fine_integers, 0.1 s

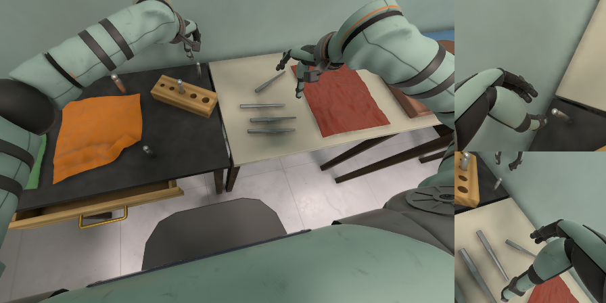R 451 -261 944, 0 0 -100, 99 17 0, 81, tips 13 -10 103, 18 89 104, 3 90 105. L 651 -35 904, 12 -7 -99, -88 45 -14, 30, tips 12 -18 105, 20 -61 106, 6 -61 105. Base. Camera 150 -17 1295, 36 -11 -93, -21 -98 4
45111,-26115,94408,-20252,-23996,-33,8060,1272,-1040,10329,1782,8902,10426,340,8966,10526,65090,-3453,90355,-15958,26207,-1965,3029,1243,-1784,10451,2021,-6073,10554,564,-6073,10486,0,0,0

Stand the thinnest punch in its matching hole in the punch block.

45092,-26057,94444,-20253,-24004,-32,8060,1258,-1031,10331,1784,8896,10429,337,8961,10529,65752,-4033,87893,-15897,26109,-2040,3042,1229,-1746,10448,2001,-6105,10573,558,-6074,10534,-4,-8,-3
